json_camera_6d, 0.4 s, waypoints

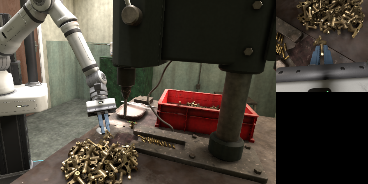R -122 144 693, 25 87 -42, -95 13 -28, 8. Camera 364, 5 -97 -26
{"arm": {"position": [-0.122, 0.144, 0.693], "rotation": [0.192, -0.472, -0.860, -0.949, 0.132, -0.285], "gripper": 0.008}}

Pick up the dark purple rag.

{"arm": {"position": [-0.121, 0.136, 0.685], "rotation": [0.107, -0.243, -0.964, -0.938, 0.297, -0.179], "gripper": 0.008}}
